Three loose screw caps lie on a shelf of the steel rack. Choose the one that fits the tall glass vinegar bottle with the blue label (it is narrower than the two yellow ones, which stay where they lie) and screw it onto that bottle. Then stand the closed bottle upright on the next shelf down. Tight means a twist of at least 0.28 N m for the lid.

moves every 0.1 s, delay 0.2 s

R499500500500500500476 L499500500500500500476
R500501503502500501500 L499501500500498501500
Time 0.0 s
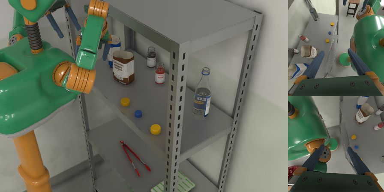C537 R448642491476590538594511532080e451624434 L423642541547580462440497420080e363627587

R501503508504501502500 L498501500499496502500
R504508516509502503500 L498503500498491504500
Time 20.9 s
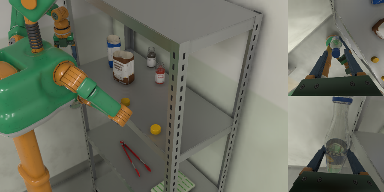C537 R406725563446532578582500557064e471695479 L408691559500600499600501509056e364620582

L499499499501500500460
L499499499501500500460
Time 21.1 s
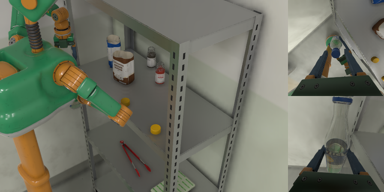C537 R406725563446532578582500557064e471695479 L408691559500600500600500509056e364620582

L500500498500500500460
L500500498500500499469
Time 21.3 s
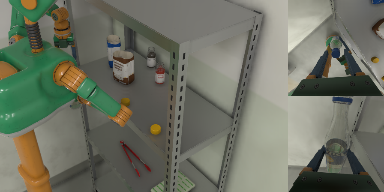C537 R406725563446532578582500557064e471695479 L408691559499600500600501509031e364620582

hold
hold
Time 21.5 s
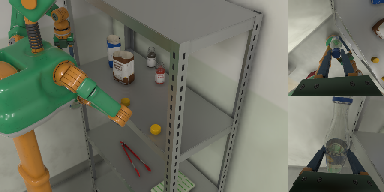C537 R406725563446532578582500557064e471695479 L408691559500600500600500509030e364620582

hold
hold
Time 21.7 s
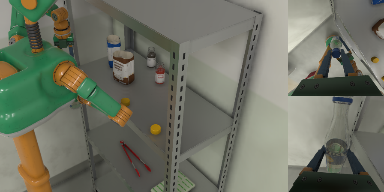C537 R406725563446532578582500557064e471695479 L408691559500600500600500509030e364620582

L500500499500512500500
L500500499500526500500
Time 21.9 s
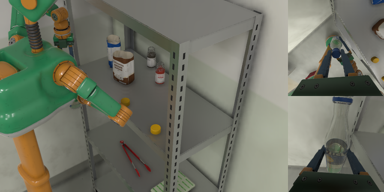C537 R406725563446532578582500557064e471695479 L408691559500600500600500509030e364620582

L500500498500540500500
L499500498500549500500
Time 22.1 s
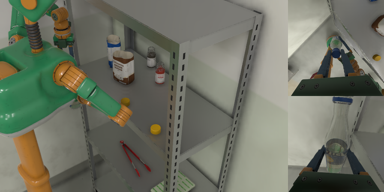C537 R406725563447532578582500557064e471695479 L409691559500600500600500490030e364622583

L499501499500553500500
L498501499500555501500e502508505
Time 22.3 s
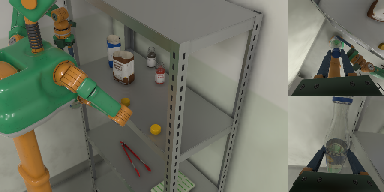C537 R406725563447532578582499557064e471695479 L409691559501600500590500456030e365624585

L498500499501555502500
L498500499501555502500
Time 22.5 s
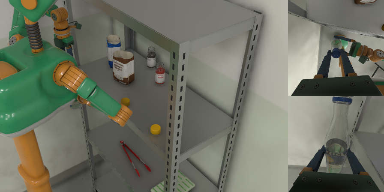C537 R406725563447533578582499557064e471695479 L409691559501600499565499424030e365626586

L498501499501554502500
L498501500502555502500
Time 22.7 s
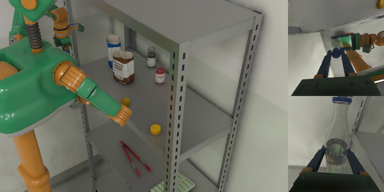C537 R406725563447532578582500557064e471695479 L409691559501600499530498405030e365628587

L498500500502555501500e505505502
L499500500502554501500
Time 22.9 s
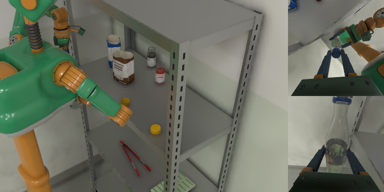C537 R406725563447532578582499557064e471695479 L409691559501600498490498401030e366630588

L499500500502554501500
L499500500502555500500
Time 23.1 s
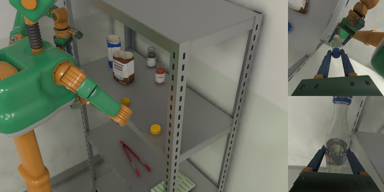C537 R406725563447533578583500556064e471695479 L408691559500600498452499412030e366631589

L500500500502555500500
L500500500502555501500e505504502
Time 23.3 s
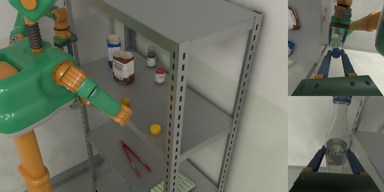C537 R406725563446533578583501556064e471695479 L408691559500600499422499438030e367633590

L500500500501555501500
L500500499501555501500
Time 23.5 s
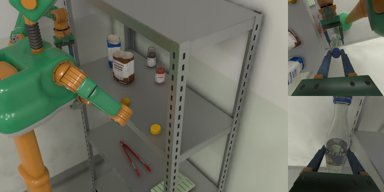C537 R406725563446533578583503556063e471695479 L408691559501600499403500474030e368635590

L499500500501555502500
L500500500501555502500
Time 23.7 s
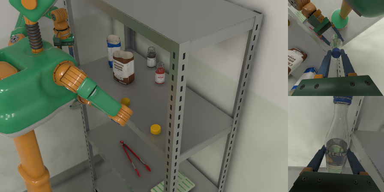C537 R406725563446532578583504556063e471695479 L408691559502600499401502514030e368636591

L500500500501555502500e507505501
L500500500502555502500
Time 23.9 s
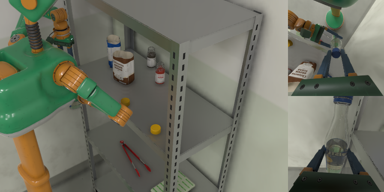C537 R406725563446532578583505556064e471695479 L408691559501600498415502552030e369639592

L500500500502555502500
L500500500502554501500
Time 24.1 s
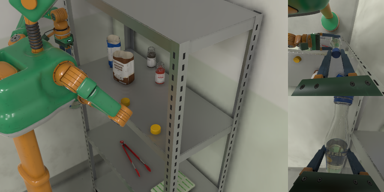C537 R406725563446531578583504556064e471695479 L408691559501600498442502582030e369640592

L501500500502545500500
L501500500503533500500e505501500
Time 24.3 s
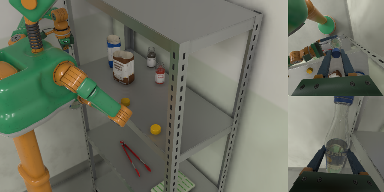C537 R406724563446531578583503556064e471695479 L408691559500600498479502598030e370642593

L501500499502519500500
L500500499
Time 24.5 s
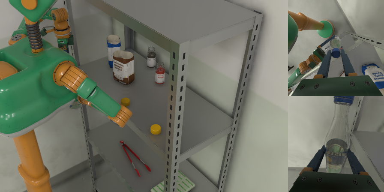C537 R407725563448532579584502555064e470696478 L408692559500600499502501600031e371642593

L500500499501504500500
hold
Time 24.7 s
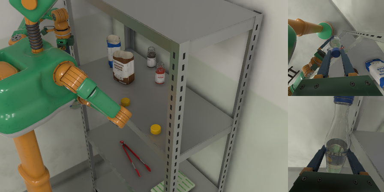C537 R406725563448532579584502554064e470696478 L408692559500600499508501600031e371642593

hold
L501500499502502500525
